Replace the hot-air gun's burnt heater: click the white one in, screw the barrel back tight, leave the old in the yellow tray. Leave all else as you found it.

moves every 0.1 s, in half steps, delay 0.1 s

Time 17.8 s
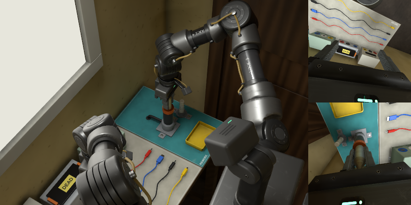C551 R502865545500600500456500410024e555765545 L453814437500600500460500409110e471717376

R500500500500388500500
R500500500500382500500
R500500500500378500500
R500500500500380500500e493490495
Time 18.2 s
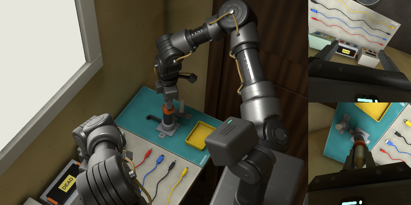C551 R502865545500600500530500405024e554762544 L453814437500600500460500409110e471717376

R500500500500378500500
R500500500500380500500
R501500498500378500500
R501500498500378500500
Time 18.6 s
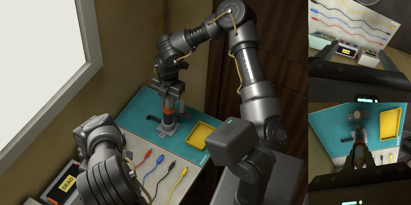C551 R501864545500600500591500458024e552759542 L453814437500600500460500409110e471717376

R501500498500378500500
R501500498500380500500
R501500498500380500500e490488493
R501500498500378500500
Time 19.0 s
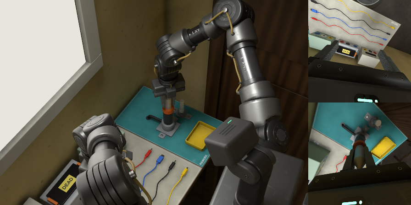C551 R501864545500600500592500539024e550755540 L453814437500600500460500409110e471717376

R503500499500378500500
R503500499500378500500
R503500499500378500500
R503500499500380500500
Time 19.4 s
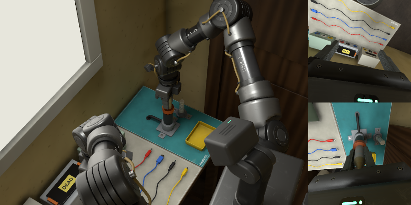C551 R501864545500600500533500594024e547752539 L453814437500600500460500409110e471717376

R502500501500378500500
R502500501500378500500
R502500501500378500500e497496497
R502500501500378500500e504502502
